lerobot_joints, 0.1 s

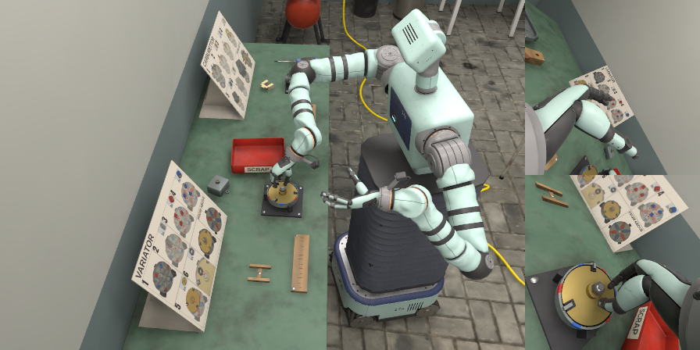R joints 92 28 -82 97 75 -90 114, 512 47 72, 0 0 -100, 99 14 0, 11, tips 13 23 105, 13 57 106, 6 36 62. L joints -2 53 40 143 81 -57 137, 408 315 347, 57 -81 15, -81 -53 26, 81, tips 13 10 103, 18 -89 104, 3 -89 105. Torso joints 238. Base. Camera 710 1135 1290, -9 -68 -73, -99 15 -3
{"right_j1.pos": 91.7, "right_j2.pos": 28.3, "right_j3.pos": -82.4, "right_j4.pos": 96.8, "right_j5.pos": 74.8, "right_j6.pos": -89.8, "right_j7.pos": 113.8, "right_grip.pos": 14, "right_thumb_x.pos": 13.2, "right_thumb_y.pos": 22.6, "right_thumb_z.pos": 104.7, "right_index_x.pos": 12.8, "right_index_y.pos": 57.3, "right_index_z.pos": 105.7, "right_middle_x.pos": 5.6, "right_middle_y.pos": 36.1, "right_middle_z.pos": 62.4, "left_j1.pos": -2.2, "left_j2.pos": 53.3, "left_j3.pos": 40.5, "left_j4.pos": 143.2, "left_j5.pos": 80.8, "left_j6.pos": -57.0, "left_j7.pos": 136.9, "left_grip.pos": 100, "left_thumb_x.pos": 12.7, "left_thumb_y.pos": 10.3, "left_thumb_z.pos": 103.3, "left_index_x.pos": 17.8, "left_index_y.pos": -89.0, "left_index_z.pos": 104.3, "left_middle_x.pos": 3.4, "left_middle_y.pos": -89.5, "left_middle_z.pos": 105.3, "t1.pos": 238.3, "forward.pos": 0.0, "left.pos": 0.0, "turn_left.pos": 0.0}

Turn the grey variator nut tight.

{"right_j1.pos": 92.6, "right_j2.pos": 23.4, "right_j3.pos": -82.1, "right_j4.pos": 90.8, "right_j5.pos": 75.4, "right_j6.pos": -89.6, "right_j7.pos": 112.4, "right_grip.pos": 14, "right_thumb_x.pos": 13.6, "right_thumb_y.pos": 22.9, "right_thumb_z.pos": 104.8, "right_index_x.pos": 12.6, "right_index_y.pos": 56.4, "right_index_z.pos": 105.3, "right_middle_x.pos": 5.6, "right_middle_y.pos": 36.1, "right_middle_z.pos": 62.5, "left_j1.pos": -2.4, "left_j2.pos": 53.1, "left_j3.pos": 40.7, "left_j4.pos": 142.7, "left_j5.pos": 81.3, "left_j6.pos": -56.6, "left_j7.pos": 136.0, "left_grip.pos": 100, "left_thumb_x.pos": 12.7, "left_thumb_y.pos": 10.2, "left_thumb_z.pos": 103.3, "left_index_x.pos": 17.8, "left_index_y.pos": -89.0, "left_index_z.pos": 104.3, "left_middle_x.pos": 3.4, "left_middle_y.pos": -89.4, "left_middle_z.pos": 105.3, "t1.pos": 238.3, "forward.pos": -0.1, "left.pos": -0.3, "turn_left.pos": 0.0}
